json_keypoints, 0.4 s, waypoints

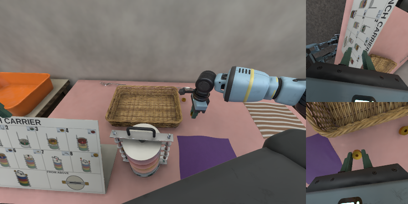R 476 -353 869, 0 1 -100, 92 -38 0, 27. L 439 279 1132, 0 0 -100, 97 -25 0, 32. Base. Head -18 46. Camera 162 -25 1370, 66 -22 -72, -31 -95 0
{"right": {"points": [475.4, -353.5, 988.6, 453.9, -343.8, 868.6, 497.6, -361.8, 868.6]}, "left": {"points": [439.8, 279.2, 1251.5, 464.8, 272.7, 1131.5, 414.0, 285.5, 1131.6]}, "base": [0.0, 0.0, 0.000], "head": [-0.316, 0.800]}

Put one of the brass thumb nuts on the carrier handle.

{"right": {"points": [470.4, -332.2, 1059.8, 450.5, -323.2, 939.8, 490.6, -339.7, 939.8]}, "left": {"points": [439.9, 279.4, 1251.4, 464.9, 272.8, 1131.3, 414.1, 285.6, 1131.5]}, "base": [0.1, -0.1, 0.000]}
